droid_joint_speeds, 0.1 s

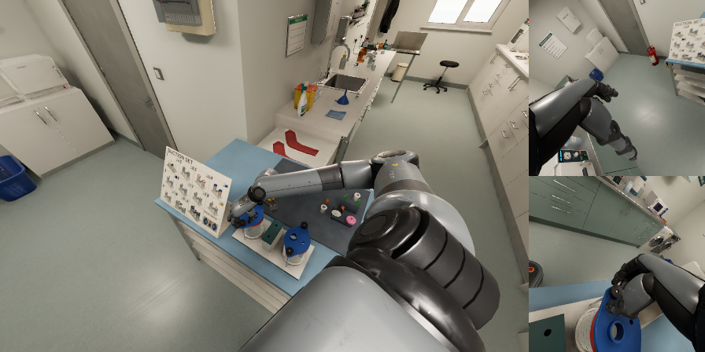R joints 26 71 -56 108 88 -36 -39, 482 -233 164, 1 -1 -100, 38 92 -1, 32, tips 17 22 124, 26 71 125, 6 71 125, -13 40 67. L joints -24 71 65 127 90 -97 16, 371 482 601, 0 0 -100, -100 0 0, 96, tips 17 13 122, 29 -106 123, 6 -107 125, -18 -107 121. Torso joints 928. Base. Head -38 45. Camera 114 -49 825, 56 -44 -71, -62 -79 0

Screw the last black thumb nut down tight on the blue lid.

[0.16, -0.16, 0.06, -0.25, 0.37, -0.55, -0.79, 0.66, 0.000, 0.000, 0.000, 0.000, 0.000, 0.000, 0.000, 0.000, 0.000, 0.000, 0.000, 0.000, 0.00, -0.02, 0.01, 0.00, 0.00, -0.01, -0.01, 0.00, 0.000, 0.000, 0.000, 0.000, 0.000, 0.000, 0.000, 0.000, 0.000, 0.000, 0.000, 0.000, 0.000, 0.000, 0.000, 0.00, 0.00, 0.00]
